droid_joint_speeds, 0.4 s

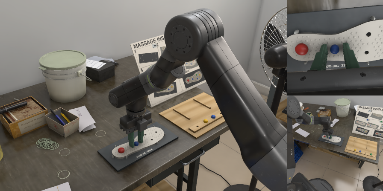R joints -24 56 72 0 52 7, 619 178 780, 0 0 -100, 30 -95 0, 29. Torso joints 405. Base. Camera -170 473 1473, 80 -33 -51, -38 -93 0

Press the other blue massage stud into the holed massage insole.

[0.07, -0.16, 0.00, 0.00, 0.16, -0.07, 0.73, 0.000, 0.000, 0.000, 0.000]
